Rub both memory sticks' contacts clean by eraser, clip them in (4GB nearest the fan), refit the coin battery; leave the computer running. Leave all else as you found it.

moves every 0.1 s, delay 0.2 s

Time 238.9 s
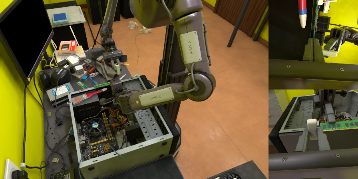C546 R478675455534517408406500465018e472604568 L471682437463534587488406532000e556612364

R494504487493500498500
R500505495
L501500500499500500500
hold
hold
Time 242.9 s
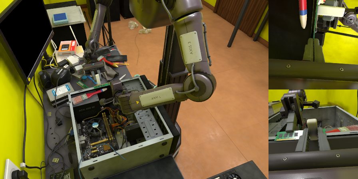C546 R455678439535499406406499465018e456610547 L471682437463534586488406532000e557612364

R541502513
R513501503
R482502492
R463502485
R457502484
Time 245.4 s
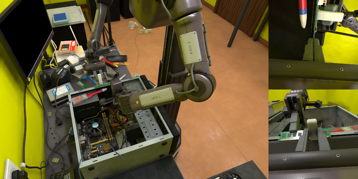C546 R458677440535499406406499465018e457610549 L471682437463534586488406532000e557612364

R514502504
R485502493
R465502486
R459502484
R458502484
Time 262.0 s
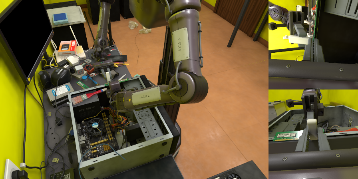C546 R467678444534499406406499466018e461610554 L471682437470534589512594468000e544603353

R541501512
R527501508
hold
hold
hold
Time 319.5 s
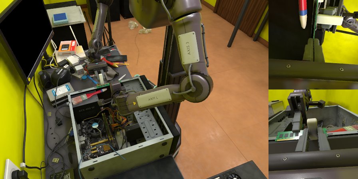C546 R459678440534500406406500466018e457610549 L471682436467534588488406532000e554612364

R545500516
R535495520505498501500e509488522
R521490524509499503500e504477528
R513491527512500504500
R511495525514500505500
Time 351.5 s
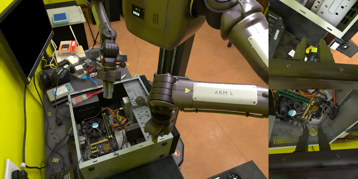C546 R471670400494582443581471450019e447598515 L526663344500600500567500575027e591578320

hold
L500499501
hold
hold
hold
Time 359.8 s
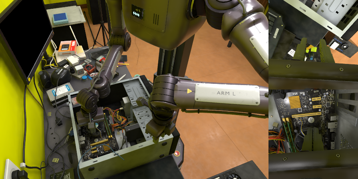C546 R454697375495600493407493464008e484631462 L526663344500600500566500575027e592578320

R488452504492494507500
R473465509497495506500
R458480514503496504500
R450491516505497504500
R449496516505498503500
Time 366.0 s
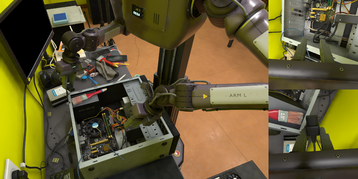C546 R427656406473594479442467425027e487625491 L496662358439579501575558532027e603579326

L471497518495515521500
L472496519495516521500
L473496520495516521500
R501499501 L473496519496515521500
L473497519496515520500e474519500
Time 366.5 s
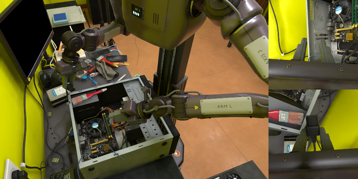C546 R426656405474594480442468425027e487625490 L479661367416551517552585506027e598589328

L474497519495515520500
L474496519495515520500
L475496520496515520500
L476496520496516520500
L477497520496515519500
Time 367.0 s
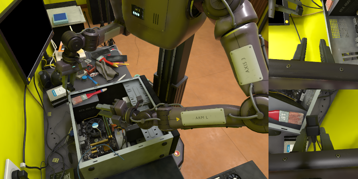C546 R426656405474594480442468425027e487625490 L464659377410520539515598486027e584600328

L476497521496514518500
L474497523496512515500
L469496527498507509500
L467496529
L479497520
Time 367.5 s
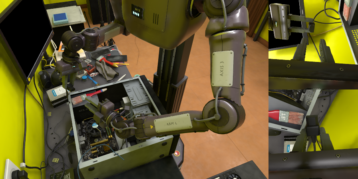C546 R426656405474594480442468425027e487625490 L449658387422494562477595479027e563609333

hold
hold
hold
hold
hold
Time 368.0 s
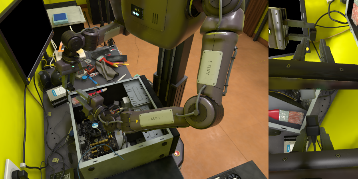C546 R426656406474594479442468425027e487625491 L439657395423493563474594479027e554612338

R501500501
R502500501 L502499500
hold
hold
hold
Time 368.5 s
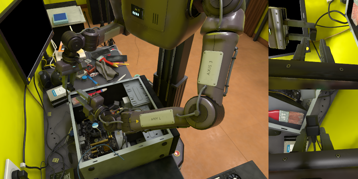C546 R426657406474594480442468425027e487625491 L440657395423493563474594479027e554612337

L488498511501500501500
L477497520501501502500
L479497520
L488498512500500500500
L496499505
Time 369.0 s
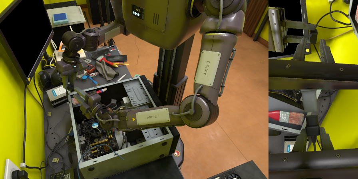C546 R427656405474594480442468425027e487625491 L435656399424491564472594481027e549614341

hold
hold
L502499500500500500481
hold
hold
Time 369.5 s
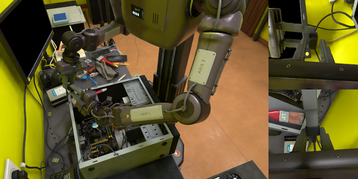C546 R427656405474594480442468425027e487625491 L431656402424491564472594481027e546614343

hold
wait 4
R502499500500500500519
hold
hold
hold
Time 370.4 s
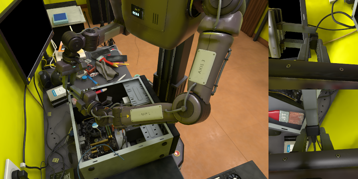C546 R426657405474594480442468425027e487625491 L431656402424491564472594481015e546614343

hold
R501499501
L501499501508502495500
L501499501520505484500
L502500501529506477500
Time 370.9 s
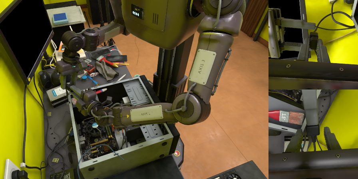C546 R426656406474594480442468425046e487625491 L431656402424491564473595482015e546614343

L501499501531507475500
L501499501531507474500
L501499500531507474500
L502500500532507475500
L501500500532507475500
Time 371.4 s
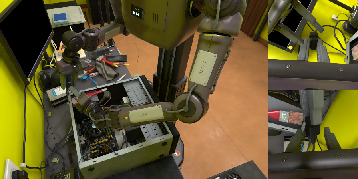C546 R426656406474594480442468425046e487625491 L431656402426487566516592537015e547618347

L500499501531507474500
L500499500531507474500
L501499500531508475500
L501499500531509474500
L501500501530510474500
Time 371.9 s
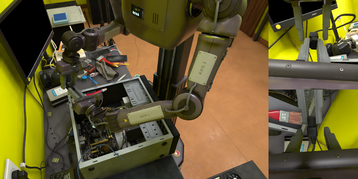C546 R426656406474594480442468425046e487625491 L430657402427481566556538573015e548621354

L501499501530511474500
L501499500530511474500
L501499500530511474500
L501499501530511474500
L501499501529511474500
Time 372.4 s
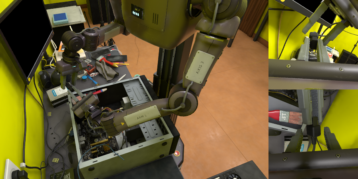C546 R426656406474594480442468425046e487625491 L430657402430476567570463561015e544623359

L501499500529511474500
L501499500530510474500
L501499500523508480500
L502499501511504491500e497499500
hold
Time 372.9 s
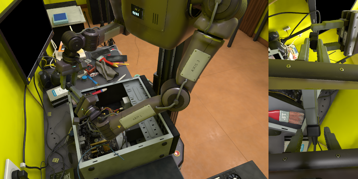C546 R426657406474594480442468425046e487625491 L430657402431472566546412511015e538622363

L502499500500500500500
hold
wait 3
R501499500500500501469
hold
hold
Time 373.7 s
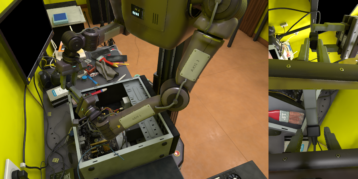C546 R426657406474594480442468425046e487625491 L430657403431472566542410506015e537622363

hold
hold
hold
hold
hold
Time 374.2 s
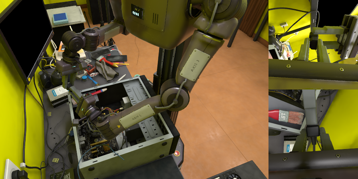C546 R426656406473594480442467425027e487625491 L430657403431472566542410506015e537622363

hold
R502499500
R503499500
hold
hold
L501498500500499500513
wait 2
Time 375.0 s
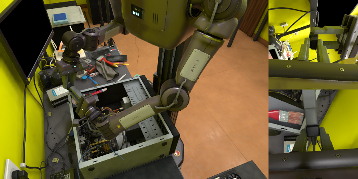C546 R426656405473594480442467425027e486624492 L430657403431472567543410506015e537622363

L500499500
R501499500500500500500
hold
L504500498
L513502487497501501500
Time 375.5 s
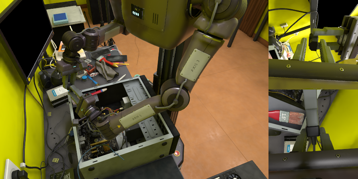C546 R427656406474594479442468425027e487624491 L430657402430472566543410506028e538622363

L521505477494503502500
L517506479487506504500
R499501499501498500500 L508505487480508506503
R483512496505486501500 L503504491476510507500
R467525492509473502500 L502505491476510507500
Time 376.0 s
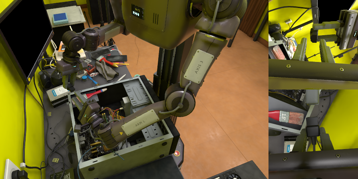C546 R427656405474594480442468425027e487625491 L436659395436479574547413517028e540620356

R463532489510467502500 L501505490476510507500
R467535490511466502500 L501506489476510507500
R478541494510471497500 L502505489476510507500
R488547499510478492500 L502505490476510506500
R495550501509481490500 L502505489476510506500
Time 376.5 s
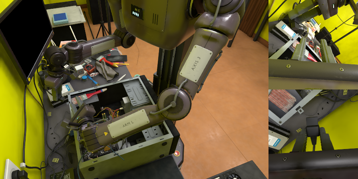C546 R410673400482597484489482402027e489630470 L436663389452510587562434542031e534609344

R496550502509482489500 L502505488476510507503
R498548501509483488500 L502505487476510507500
R499544502508485488500 L501505486476509507500
R501538502506489487500 L501505486476509506500
R503533502505492486500 L501505486476510506500
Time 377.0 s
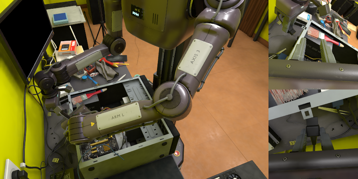C546 R407700400506600500522499402027e477631455 L437666382465545582577465553032e529598335

R504530501504494485500 L501504486477510506500
R504527501504494486500 L501504487478509506500
R503517502503496491500 L501505487478509507500
R503505502 L500506487477509507503
L500513488480508506500
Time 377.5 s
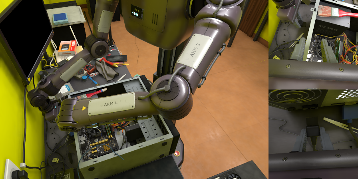C546 R407718400531594512535500406027e459626443 L437669374471574561588496547034e527588330

R503498501500500500500 L500521489486506504500
L500526492492503502500
L499527497497501501503
L500525499
L501522500
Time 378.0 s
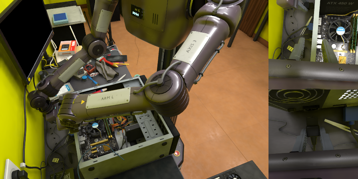C546 R408718401532594512535500406027e456624441 L436680368471586542593514535037e524586331

L502513500
hold
hold
hold
hold
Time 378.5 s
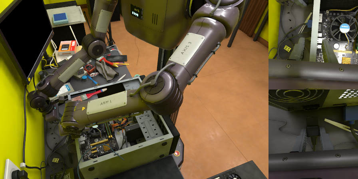C546 R408718401532594512535500406027e456624441 L435688368471586542593514535037e522590336

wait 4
R502498500
hold
L502499501
hold
L502499500500500500470
R505499502500499500500 L502499500
R509499504
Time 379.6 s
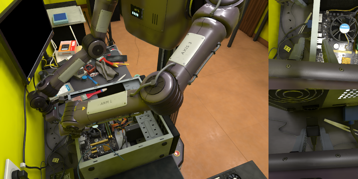C546 R408718401532594512535500406027e456625441 L435688368471586542593514535037e522590335

R510499504
R508498502
R506498501
R505499501
R504500501499500501500
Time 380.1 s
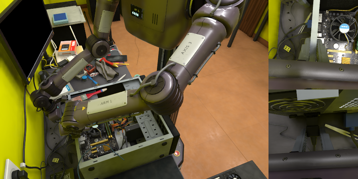C546 R411718402532594512536500407027e460626443 L436688368471586542593514535013e522590336

R503501501
R503502501500500501500
R502502501500499501500
R502501501499499503500
R502500501499500504500
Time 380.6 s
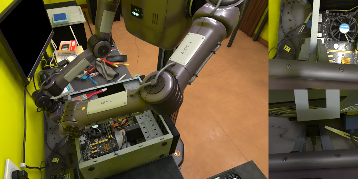C546 R412719402531594512536500407027e461627444 L436688368471586542593514535013e521590336

R502500501499500505500
R503499501498500505500
R503499501498500505500
R503499502499500504500
R503499501499500503500
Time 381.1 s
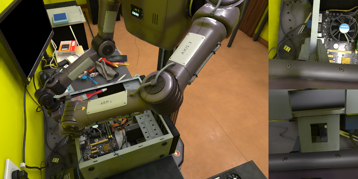C546 R412718402524597509536500407027e465628447 L436688368471586542593514535013e521590336

hold
R503500501
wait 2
R505500502501500499500 L501499499
R507500503501500498500 L500500499
R509501503501499497500
R511501504502499496500 L499501498
R514501505 L498502497
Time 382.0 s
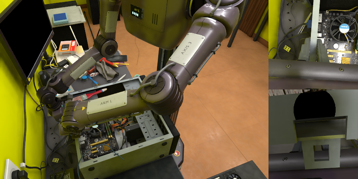C546 R412718403521598507536499407027e468629449 L436688368471586542593514535013e521590336

R516502505502500495500 L497502497
L496503496
hold
L495503495
hold
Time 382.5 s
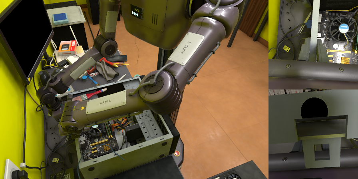C546 R412718403522597508536499407027e468629449 L436688368472586543593513535013e521590336

hold
R511501504502500497500 L497502496
R507500502502500498500 L498501497
R503499501501500499500 L500500499
R499498500500500501500 L501499500
R499498500 L502499500
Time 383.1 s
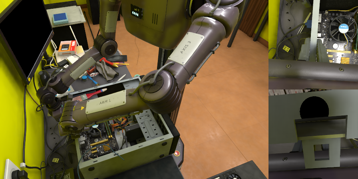C546 R412718403522597508536499407027e468629449 L436688368472586543593512535013e521590336

hold
hold
R500498500
R501498501500500501540 L502499500499500501521
R502498501500500501540
R502498501500500501540
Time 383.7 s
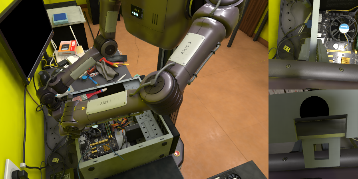C546 R412718403522597508536499407027e468629449 L436688368472586543593513535013e521590336

R502498500500500501540
R502498500500500501540
R501499501500500501528
hold
hold
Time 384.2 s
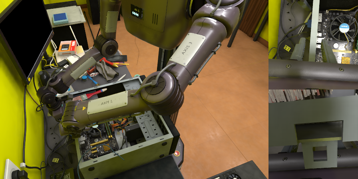C546 R413717403521597507536499407064e469629449 L436687368471586542593514535034e522590335

R502499500501500499500 L501496501
R506494500501500497500 L502484501e500490494
R510491501502500495500 L503472500
R511493502 L504466500
R509497502 L504467501501500500500
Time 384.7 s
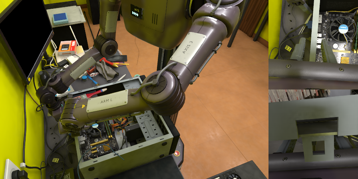C546 R414716403524597509536500407070e468629449 L436683368471586542593514535034e522588334

R508498502 L502479501
R507499502 L501493501
hold
R504500502
hold
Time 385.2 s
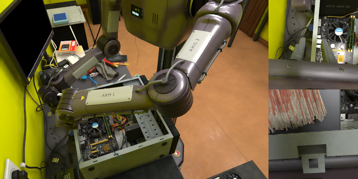C546 R417715403525596510536500407070e471630450 L436672368471586542593514535034e525583329

hold
R497493499499501501500 L523493494
R490485497498501504500 L543488487500499499495
R486471495497500511500 L552488487500494497500
R488460496495500515500 L553492493501488494486e543496480
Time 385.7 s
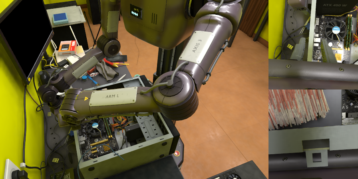C546 R415713403524597509536499407070e472630450 L442671367471586542592514536034e529583327

R491452498494500517500 L552496500503481490500
R493449500494500518500 L552498504503476487476
R496448503494500518500 L552499507503474485500
R500450507493500518500 L551500507503474485489
R507458519493500518500 L551501508503475486500
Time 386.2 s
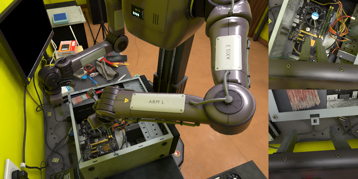C546 R410690402495600498536500407070e480631462 L471668366473589536577497564010e554582317

R513467532494500519500 L552502511503476488500e534498499
R517475540494500518500 L551501514502478492500
R519480543493500517500e491450590 L549501515501480496500
R519483542494500516500e474436586 L547502516501481499500
R519484538494500515500e465434565 L545503516500482500500
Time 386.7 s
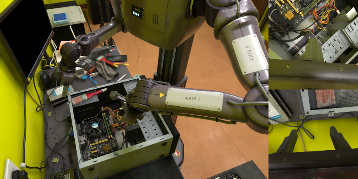C546 R415670416462591486535500406070e487623495 L498668372476592530539481590000e574582317

R512490525497500510500e475458534 L544503516500483500500
R504496510e489486510 L545503517500483501500
Re498499501 L546503518500483501500
L547503519500483501500
L546502520500482501500
